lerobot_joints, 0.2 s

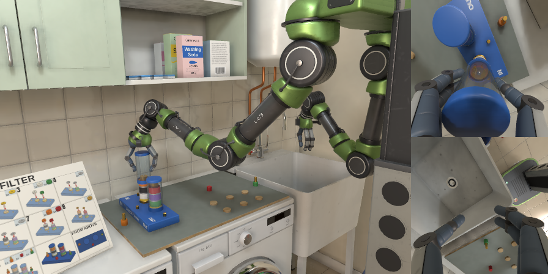R joints 7 1 137 -14 -99 -165, 444 -294 191, 0 0 -100, -87 49 0, 52, tips 0 -35 145, 12 34 147, -12 34 146. L joints 16 37 81 -24 -86 -146, 671 440 184, -2 -1 -100, 56 83 -2, 49, tips 0 32 145, 12 -35 147, -12 -34 146. Torso joints 671. Base. Camera -408 932 546, 78 -59 -21, -60 -80 -3
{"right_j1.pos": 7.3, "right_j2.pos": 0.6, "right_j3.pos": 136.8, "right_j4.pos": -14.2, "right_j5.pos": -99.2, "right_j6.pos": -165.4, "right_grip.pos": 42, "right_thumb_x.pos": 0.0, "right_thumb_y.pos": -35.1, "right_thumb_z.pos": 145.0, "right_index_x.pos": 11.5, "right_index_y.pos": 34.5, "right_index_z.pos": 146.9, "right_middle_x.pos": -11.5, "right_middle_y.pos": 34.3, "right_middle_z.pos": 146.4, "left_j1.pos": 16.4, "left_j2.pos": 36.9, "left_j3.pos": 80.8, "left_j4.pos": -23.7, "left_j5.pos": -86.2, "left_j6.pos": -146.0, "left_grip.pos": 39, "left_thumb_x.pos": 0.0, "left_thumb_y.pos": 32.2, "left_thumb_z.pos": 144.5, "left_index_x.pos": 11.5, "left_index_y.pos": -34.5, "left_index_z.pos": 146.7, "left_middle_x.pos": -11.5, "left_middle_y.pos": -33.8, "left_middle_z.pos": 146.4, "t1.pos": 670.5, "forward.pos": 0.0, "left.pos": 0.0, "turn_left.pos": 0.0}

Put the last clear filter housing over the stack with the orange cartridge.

{"right_j1.pos": 7.3, "right_j2.pos": 0.6, "right_j3.pos": 136.8, "right_j4.pos": -14.3, "right_j5.pos": -99.1, "right_j6.pos": -165.4, "right_grip.pos": 42, "right_thumb_x.pos": 0.0, "right_thumb_y.pos": -35.3, "right_thumb_z.pos": 145.0, "right_index_x.pos": 11.5, "right_index_y.pos": 35.3, "right_index_z.pos": 146.9, "right_middle_x.pos": -11.5, "right_middle_y.pos": 34.6, "right_middle_z.pos": 146.5, "left_j1.pos": 16.4, "left_j2.pos": 34.4, "left_j3.pos": 76.4, "left_j4.pos": -24.1, "left_j5.pos": -79.8, "left_j6.pos": -143.1, "left_grip.pos": 27, "left_thumb_x.pos": 0.0, "left_thumb_y.pos": 11.8, "left_thumb_z.pos": 138.4, "left_index_x.pos": 11.5, "left_index_y.pos": -15.5, "left_index_z.pos": 142.7, "left_middle_x.pos": -11.5, "left_middle_y.pos": -15.3, "left_middle_z.pos": 142.4, "t1.pos": 670.6, "forward.pos": 0.0, "left.pos": -0.1, "turn_left.pos": 0.0}
